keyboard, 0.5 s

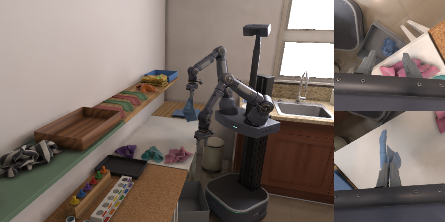R 215 568 1976, 0 100 0, -60 0 -80, 3. L 256 797 1536, -1 100 2, -86 0 -52, 55. Base. Camera 1670, 0 33 94, 100 -1 0

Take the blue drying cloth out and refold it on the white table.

R> a1 r1 e11 z3 L> d6 r21 w103 i16 j9 x3
